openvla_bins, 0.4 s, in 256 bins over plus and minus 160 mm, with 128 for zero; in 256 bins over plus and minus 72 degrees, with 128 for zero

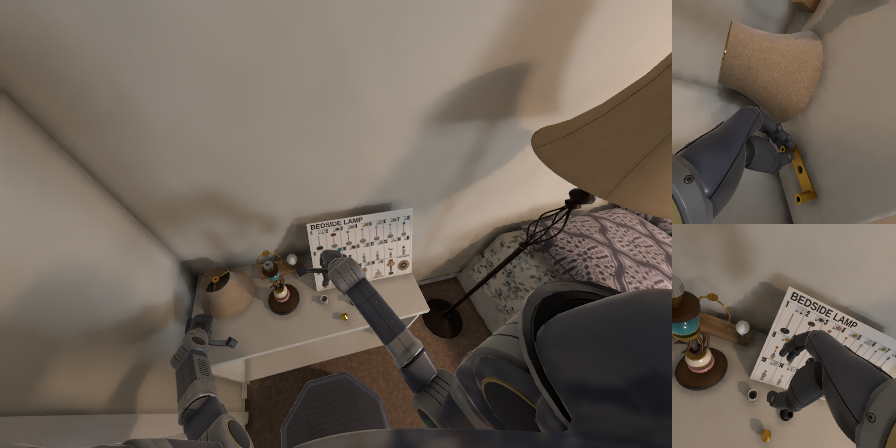R -38 163 746, -21 63 75, -5 -77 64, 58, tips 15 10 124, 24 83 126, 6 83 125, -10 40 66, -22 40 59. L -473 395 813, -37 65 67, 18 75 -63, 2, tips 15 -37 124, 24 -51 125, 6 -57 125, -10 -40 59, -21 -40 54. Base. Camera 902, 0 -64 -77

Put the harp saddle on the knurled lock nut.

128 128 128 128 128 128 155 128 128 128 128 128 128 128 128 128 128 128 128 128 128 128 142 125 130 128 120 118 0 128 128 128 128 128 128 128 128 128 128 127 126 128 127 126 128 128 128
